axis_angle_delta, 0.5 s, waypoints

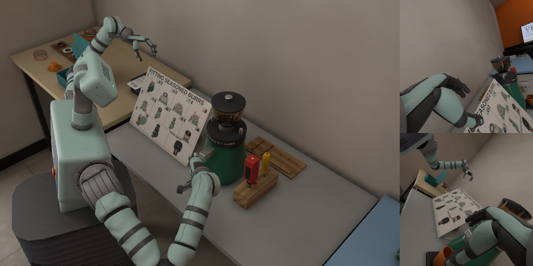R 405 -147 200, 3 48 -87, 25 84 47, 75, tips 13 -5 105, 18 83 106, 3 83 105. L 401 406 371, 14 -60 -79, -89 27 -36, 49, tips 13 -8 105, 18 -70 106, 3 -70 105. Base. Camera 84 -1029 1193, 28 70 -66, 93 -36 1

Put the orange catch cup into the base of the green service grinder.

right position: -0.3 -1.0 2.7; rotation: 0.21 0.83 -0.52 20.4; gripper: 7.5; thumb: 0.0 0.0 0.0; index: 0.0 0.0 0.0; middle: 0.0 0.0 0.0
left position: 0.0 0.0 0.0; gripper: 4.9; thumb: 0.0 0.0 0.0; index: 0.0 0.0 0.0; middle: 0.0 0.0 0.0
base: 0.0 0.0 0.0
